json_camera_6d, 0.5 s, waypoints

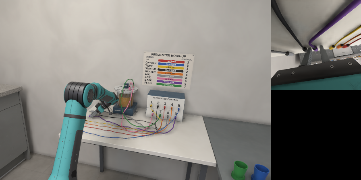R -355 208 1413, -77 62 15, 6 30 -95, 27. Camera 652, 4 -95 -30
{"arm": {"position": [-0.355, 0.208, 1.413], "rotation": [0.638, 0.722, 0.268, 0.058, 0.301, -0.952], "gripper": 0.027}}

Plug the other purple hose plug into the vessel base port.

{"arm": {"position": [-0.356, 0.210, 1.414], "rotation": [0.636, 0.719, 0.281, 0.080, 0.301, -0.950], "gripper": 0.000}}
